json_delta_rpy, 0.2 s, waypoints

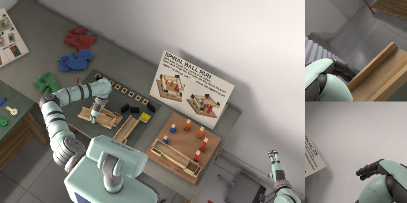R 457 -462 1133, 50 29 -82, 71 41 58, 81, tips 13 -10 103, 18 89 104, 3 90 105. L 360 382 834, 1 1 -100, 99 15 1, 51, tips 13 -7 104, 18 -70 105, 3 -71 105. Base. Camera -203 -299 2501, 42 25 -87, 53 -85 1

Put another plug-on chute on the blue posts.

{"right": {"position": {"x": 0.5, "y": -0.3, "z": -0.3}, "rotation": {"roll": 0.1, "pitch": 0.0, "yaw": 0.0}, "thumb": {"thumb_x": -0.1, "thumb_y": 0.1, "thumb_z": 0.0}, "index": {"index_x": 0.1, "index_y": -0.1, "index_z": 0.0}, "middle": {"middle_x": 0.0, "middle_y": -0.1, "middle_z": 0.0}}, "left": {"position": {"x": 20.7, "y": -40.7, "z": 18.7}, "rotation": {"roll": -0.7, "pitch": 0.1, "yaw": 9.0}, "grip": 0.45, "thumb": {"thumb_x": 0.6, "thumb_y": -15.4, "thumb_z": -0.8}, "index": {"index_x": -0.3, "index_y": 9.9, "index_z": -0.9}, "middle": {"middle_x": 0.1, "middle_y": 5.9, "middle_z": -0.8}}, "base": {"forward": 0.0, "left": -0.1, "turn_left": 0.0}}
